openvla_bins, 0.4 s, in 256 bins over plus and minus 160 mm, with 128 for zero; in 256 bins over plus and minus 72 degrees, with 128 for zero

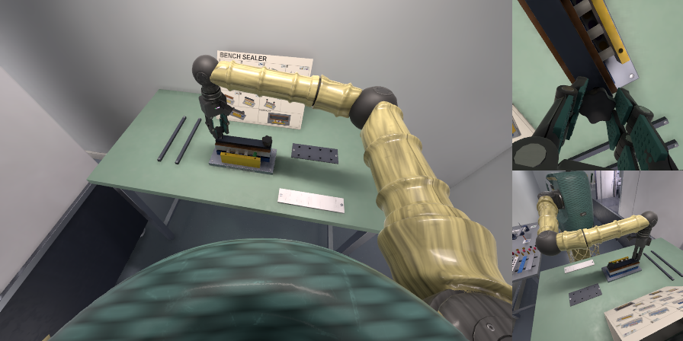R -145 -160 806, 0 59 81, -83 45 -32, 36. Base. Head -3 54. Camera 696, 0 -59 -81

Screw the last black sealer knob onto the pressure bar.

129 128 127 128 128 128 68 128 128 128 128 128
